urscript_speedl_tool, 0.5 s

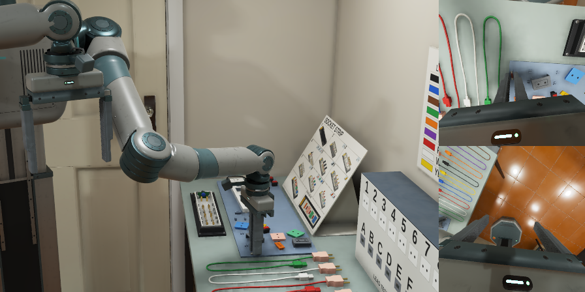R -276 369 1098, 0 100 0, -87 0 -49, 128. L 104 779 1556, 0 100 0, -32 0 95, 12. Base. Camera 803, 0 30 96, 100 -1 0

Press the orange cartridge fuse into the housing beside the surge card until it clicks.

speedl(in_tool([0.000, 0.000, 0.000, 0.00, 0.00, 0.00]), a=5) # right
rq_move(0) # right
speedl(in_tool([0.000, 0.000, 0.005, 0.00, 0.00, 0.00]), a=5) # left
rq_move(255) # left
set_base([0.000, 0.000, 0.000])
